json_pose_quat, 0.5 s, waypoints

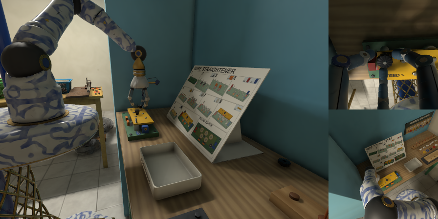R 424 195 65, 0 0 -100, -54 -84 0, 36, tips 0 -26 147, 23 13 146, -22 13 146. Base. Camera 285 -586 280, 31 90 -29, 95 -32 1
{"arm": {"position": [0.424, 0.195, 0.065], "rotation": [0.001, -0.959, 0.283, 0.000], "gripper": 0.036, "thumb": [0.000, -0.026, 0.147], "index": [0.023, 0.013, 0.146], "middle": [-0.022, 0.013, 0.146]}, "base": [0.000, 0.000, 0.000]}

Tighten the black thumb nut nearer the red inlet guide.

{"arm": {"position": [0.424, 0.194, 0.066], "rotation": [0.004, -0.962, -0.271, -0.001], "thumb": [0.000, -0.026, 0.146], "middle": [-0.023, 0.014, 0.146]}}
